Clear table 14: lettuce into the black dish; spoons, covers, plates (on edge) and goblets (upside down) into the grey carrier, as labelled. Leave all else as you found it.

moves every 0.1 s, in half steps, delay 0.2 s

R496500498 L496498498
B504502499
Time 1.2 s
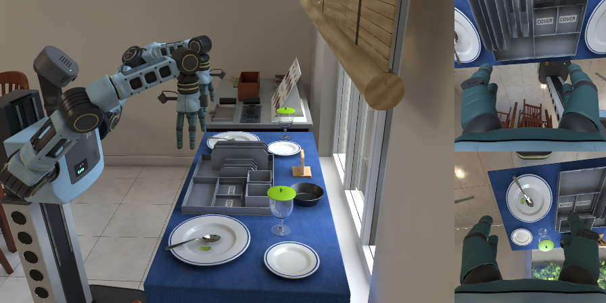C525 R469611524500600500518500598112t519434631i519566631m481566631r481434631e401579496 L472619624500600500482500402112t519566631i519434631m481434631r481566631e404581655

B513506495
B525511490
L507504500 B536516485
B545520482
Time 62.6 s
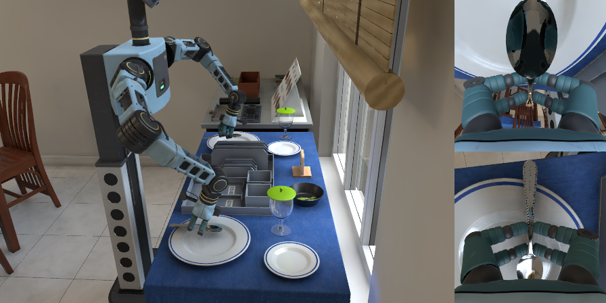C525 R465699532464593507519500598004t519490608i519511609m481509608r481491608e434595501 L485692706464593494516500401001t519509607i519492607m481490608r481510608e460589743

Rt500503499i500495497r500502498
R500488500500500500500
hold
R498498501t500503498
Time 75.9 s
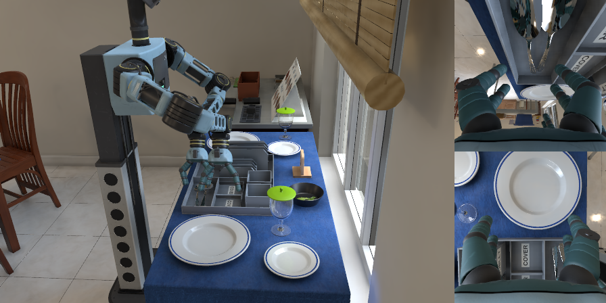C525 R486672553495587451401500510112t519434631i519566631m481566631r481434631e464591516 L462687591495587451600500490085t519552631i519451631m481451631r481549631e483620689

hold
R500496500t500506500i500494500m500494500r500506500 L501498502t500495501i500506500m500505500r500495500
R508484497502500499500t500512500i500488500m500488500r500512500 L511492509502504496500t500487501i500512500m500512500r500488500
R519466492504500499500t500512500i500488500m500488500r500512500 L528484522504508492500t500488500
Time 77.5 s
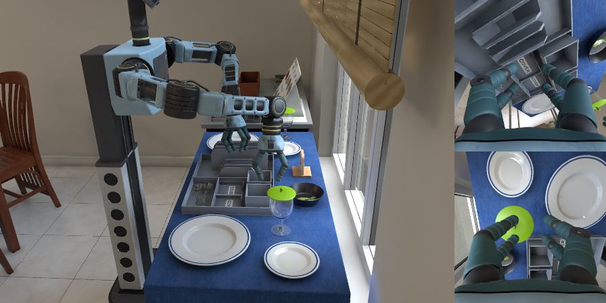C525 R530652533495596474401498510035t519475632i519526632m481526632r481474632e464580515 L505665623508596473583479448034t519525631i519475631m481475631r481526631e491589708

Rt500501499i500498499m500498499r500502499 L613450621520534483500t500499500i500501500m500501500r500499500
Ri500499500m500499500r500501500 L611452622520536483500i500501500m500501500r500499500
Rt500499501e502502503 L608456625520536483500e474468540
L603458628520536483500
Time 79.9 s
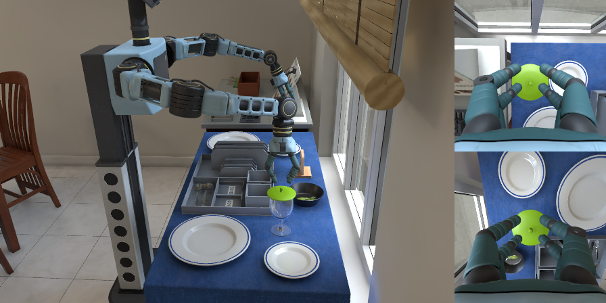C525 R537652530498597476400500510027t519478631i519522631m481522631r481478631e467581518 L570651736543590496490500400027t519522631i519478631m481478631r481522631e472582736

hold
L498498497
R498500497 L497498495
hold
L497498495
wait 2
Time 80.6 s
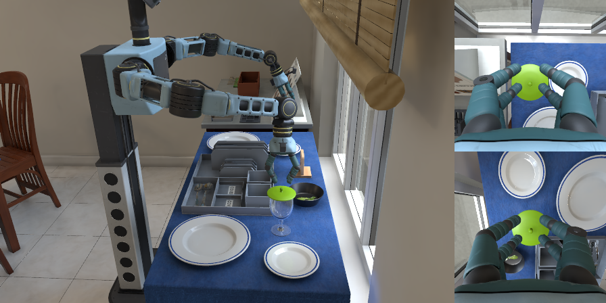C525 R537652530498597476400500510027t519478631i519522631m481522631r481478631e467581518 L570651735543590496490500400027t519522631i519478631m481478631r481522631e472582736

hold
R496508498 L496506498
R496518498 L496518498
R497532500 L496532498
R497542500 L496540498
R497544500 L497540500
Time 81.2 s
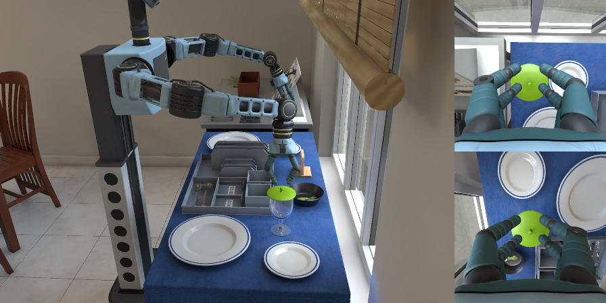C525 R537654530498597476400500510027t519478631i519522631m481522631r481478631e467582518 L570654735543590496490500400027t519522631i519478631m481478631r481522631e472583735

R497538500 L497536500
R497528500 L497526500
R497518500 L497518500
L496510498
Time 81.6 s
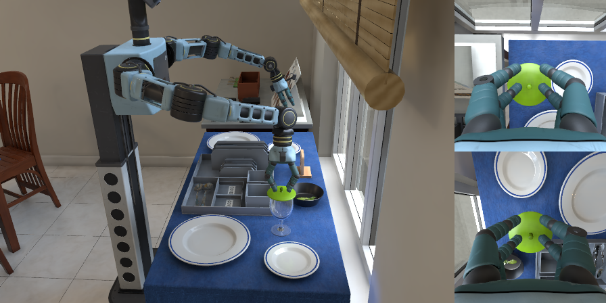C525 R537661530498597476400500510027t519478631i519522631m481522631r481478631e468585519 L570660735543590496490500400027t519522631i519478631m481478631r481522631e473586734

hold
hold
hold
hold
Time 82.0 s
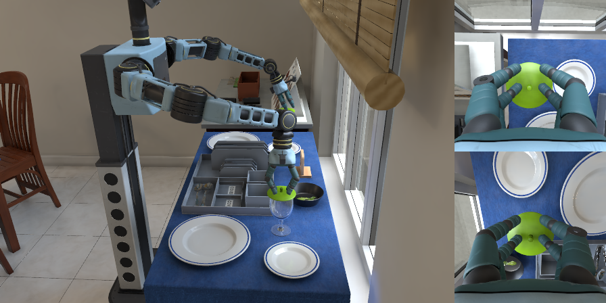C525 R537662530498597476400500510027t519478631i519522631m481522631r481478631e468585520 L570661735543590496490500400027t519522631i519478631m481478631r481522631e473586734

Rt500506500i500495500m500495500r500505500 Lt500495500i500505500m500505500r500495500
hold
Rt500506500i500495500m500495500r500505500 Lt500495500i500505500m500505500r500495500
Rt500506500i500495500m500495500r500505500 Lt500495500i500505500m500505500r500495500
Rt500506500i500495500m500495500r500505500 Lt500495500i500505500m500505500r500495500
Rt500506500i500495500m500495500r500505500 Lt500495500i500505500m500505500r500495500
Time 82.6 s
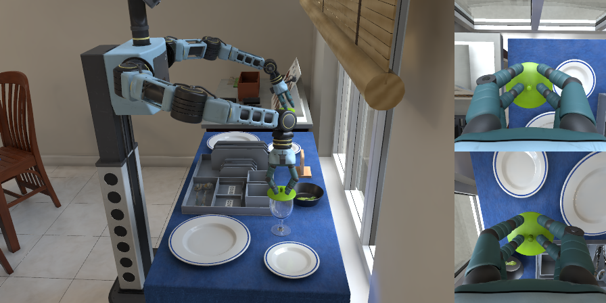C525 R537662530498597476400500510017t519484631i519518631m481518631r481482631e468585520 L570661735543590496490500400018t519517631i519483631m481482631r481518631e473586734

Rt500506500i500495500m500495500r500505500 Lt500495500i500505500m500505500r500495500
Rt500506500i500495500m500495500r500505500 Lt500495500i500505500m500505500r500495500
Rt500505500i500495500m500497500r500503500 Lt500495500i500505500m500505500r500495500
Ri500495500m500500499r500500499 Lt500495500i500505500m500500499r500500499
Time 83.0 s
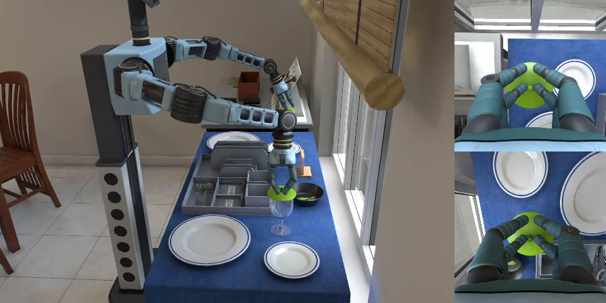C525 R537662530498597476400500510005t519491631i519512631m481512631r481488631e468585520 L570661735543590496490500400007t519511631i519488631m481488631r481513631e473586734

R497490500m500497499r500503499 L497488500i500505500m500500499r500500499
R497472500t500504498i500495497m500492497r500508497 L497470500t500498498i500504498m500507497r500492497
R497452500i500495497 L497450500t500498498
R496440498 L496438498
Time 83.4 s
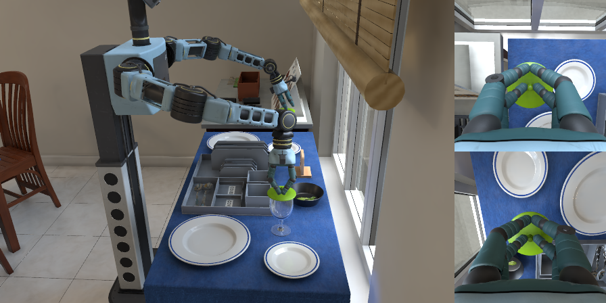C525 R537662530498597476400500510000t519495632i519508632m481512631r481488631e468585519 L570661735543590496490500400000t519506632i519493632m481488631r481512631e473586734

R496446498 L497444500m500507498
R496464498 L496462498
hold
hold
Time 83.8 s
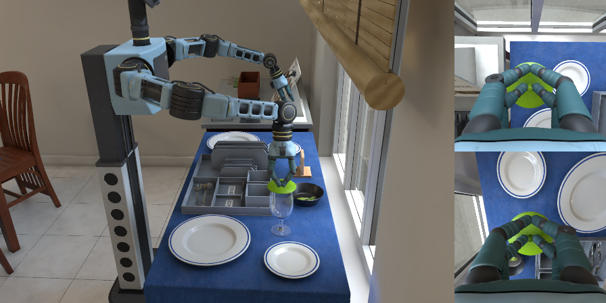C525 R537654530498597476400500510000t519496631i519508631m481511631r481489631e467582518 L570653735543590496490500400000t519506631i519493631m481489631r481511631e472583736

hold
hold
Rt500502499i500496498
hold
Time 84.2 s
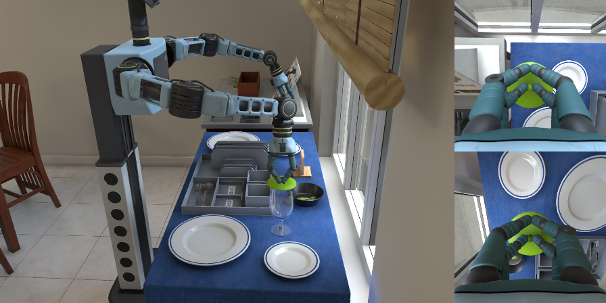C525 R537652530498597476400500510000t519496631i519508631m481511631r481489631e467581518 L570651735543590496490500400000t519506631i519493631m481489632r481511631e471583736

L497498495
L488498479
L474498457
L453498420e473482521
L435496387
L423496363
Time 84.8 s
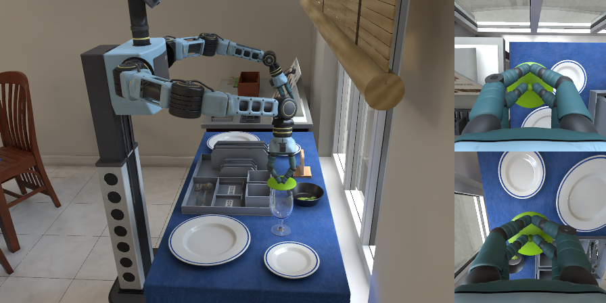C525 R537652530498597476400500510000t519496631i519508631m481511631r481489631e467581518 L568652732543590496490500400000t519506631i519493631m481489632r481511631e469582738

L418498352
L415498349
L415498349
Ri500497499 L415498349
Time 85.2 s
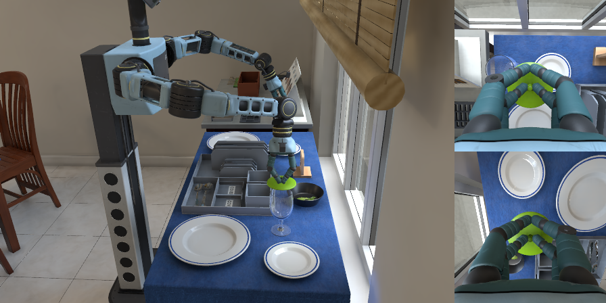C525 R537652530498597476400500510000t519496631i519508631m481511631r481489631e467581518 L559651714544590497491501400000t519506631i519493631m481489632r481511631e465580740

L415498349e529496482
L415498349e541496471
L415498349e552496459
Ri500497498 L415500349
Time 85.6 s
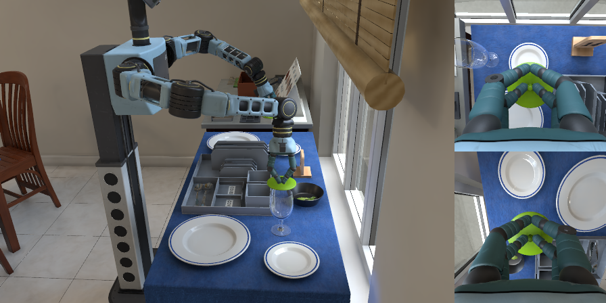C525 R537652530498597476400500510000t519496631i519509631m481511631r481489631e467581518 L545651688544590496491501400000t519506631i519493631m481489632r481511631e467579739

L415498349
L416498351500500500500
L415498352
L415500352e581506393
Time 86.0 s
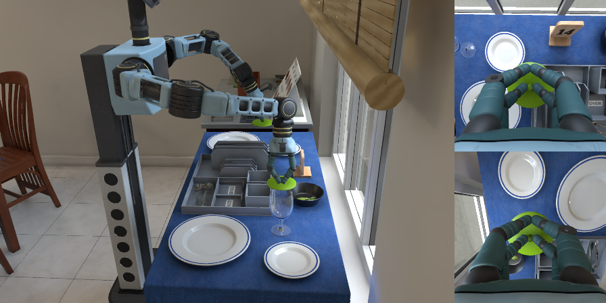C525 R537652530498597476400500510000t519496631i519509630m481511631r481489631e467581518 L532651665544590497491501400000t519506631i519493631m481489632r481511631e477579731

L415498352e577512380
L415500352e571512371
L416504354
L421516360
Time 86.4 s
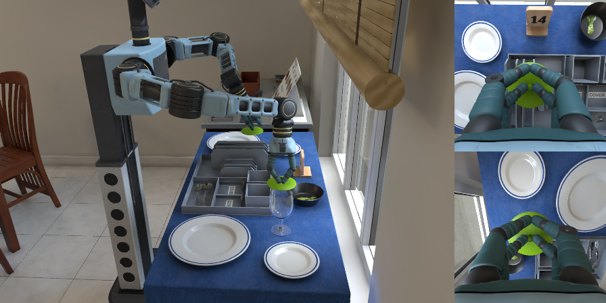C525 R537652530498597476400500510000t519496631i519509630m481511631r481489631e467581518 L520651642544590497491501400000t519506631i519493631m481489632r481511631e489581714

L425532369500502503500
Ri500496499 L434558385
L440582398
L449608414500500500500
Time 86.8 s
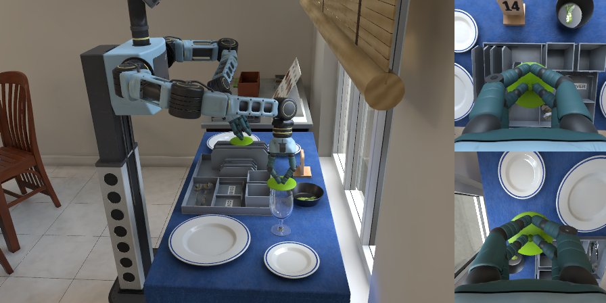C525 R537652530498597476400500510000t519496631i519509630m481511631r481489631e467581518 L508654620543590497491502400000t519506631i519493631m481489632r481511631e496586692

L455626426
L464632442
L472624456
L482600474
